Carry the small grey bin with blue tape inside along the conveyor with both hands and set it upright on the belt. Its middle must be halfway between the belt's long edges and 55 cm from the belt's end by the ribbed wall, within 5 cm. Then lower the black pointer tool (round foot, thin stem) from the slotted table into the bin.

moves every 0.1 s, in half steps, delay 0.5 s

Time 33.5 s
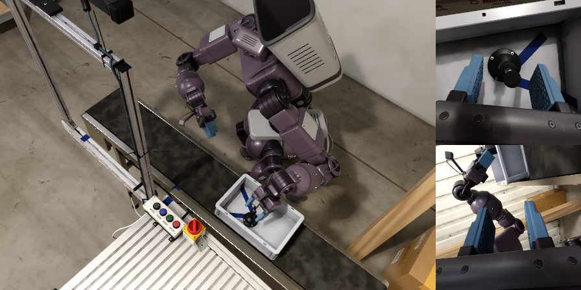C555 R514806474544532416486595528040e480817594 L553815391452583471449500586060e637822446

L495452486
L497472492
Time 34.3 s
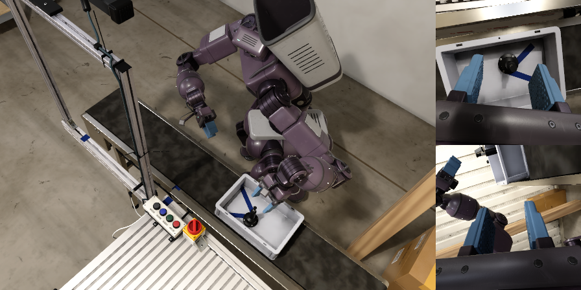C555 R514806474544532416486595528040e480817594 L554785386452583471449500586060e637802429

hold
hold
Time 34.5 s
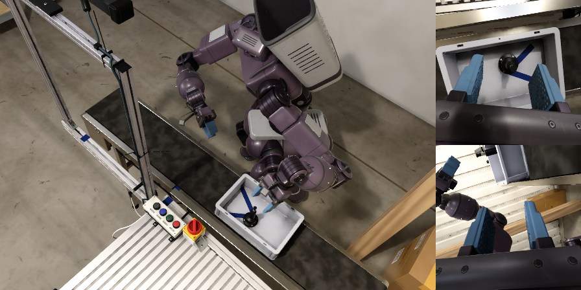C555 R514806474544532416486595528040e480817594 L554785386452583471449500586060e637802428

hold
hold
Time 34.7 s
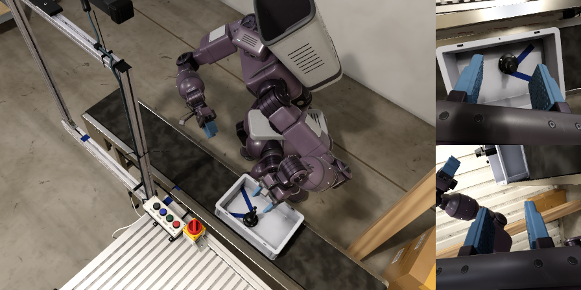C555 R514806474544532416486595528040e480817594 L554785386452583471449500586060e637802428

hold
hold
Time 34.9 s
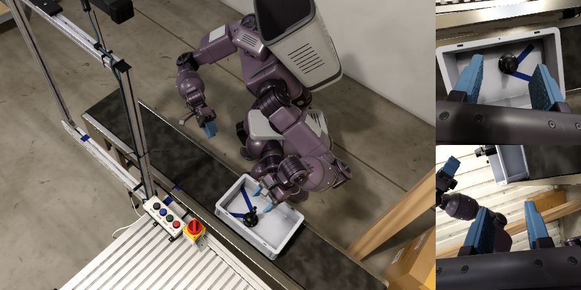C555 R514806474544532416486595528040e480817594 L554785386452583471449500586060e637802428

hold
hold
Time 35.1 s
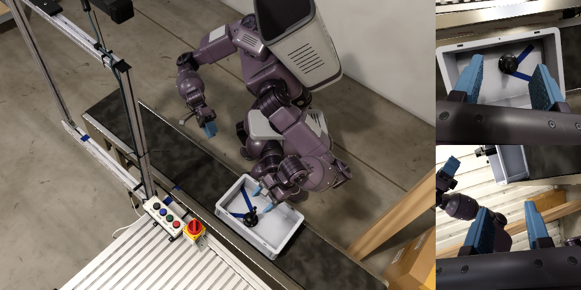C555 R514806474544532416486595528040e480817594 L554785386452583471449500586060e637802428

done
